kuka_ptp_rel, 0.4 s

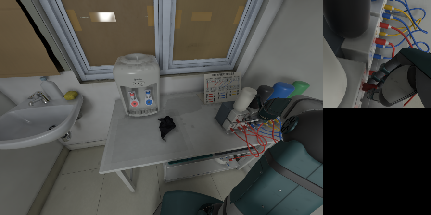R joints 29 18 102 33 62, 578 -247 879, 36 41 -84, 19 -91 -36, 6, tips 12 34 124, 23 55 127, 3 55 126. Torso joints 437. Base. Camera 21 189 1397, 73 15 -66, 20 -98 0

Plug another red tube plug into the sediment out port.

PTP_REL {A1 0.25, A2 -0.17, A3 0.24, A4 -0.08, A5 -0.22}
GRIP(0.0)
SET_base({forward 0.1, left 0.0, turn_left 0.05})
